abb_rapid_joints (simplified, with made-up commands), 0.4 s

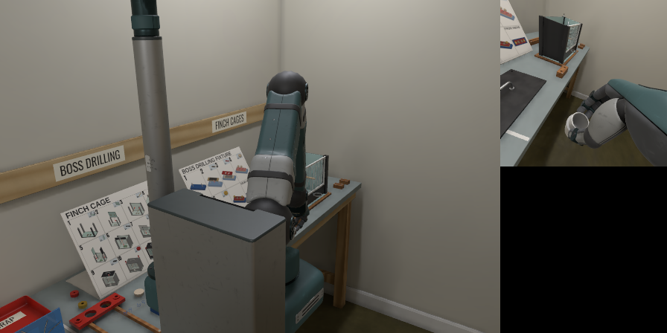R joints -22 39 123 -25 35, 539 232 151, 4 39 -92, 100 -8 0, 28, tips 15 25 124, 21 68 125, 4 68 125. Torso joints 740. Base. Camera -559 -437 798, 75 58 -31, 60 -80 -2
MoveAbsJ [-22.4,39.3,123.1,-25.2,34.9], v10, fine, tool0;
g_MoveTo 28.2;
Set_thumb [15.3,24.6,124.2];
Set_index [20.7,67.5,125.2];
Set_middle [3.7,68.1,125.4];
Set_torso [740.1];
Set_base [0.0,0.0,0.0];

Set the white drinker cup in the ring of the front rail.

MoveAbsJ [-22.5,39.2,123.2,-25.2,34.9], v300, fine, tool0;
g_MoveTo 13.1;
Set_thumb [14.3,30.6,123.2];
Set_index [20.5,63.3,124.3];
Set_middle [3.9,65.3,124.5];
Set_base [121.3,2.2,2.1];
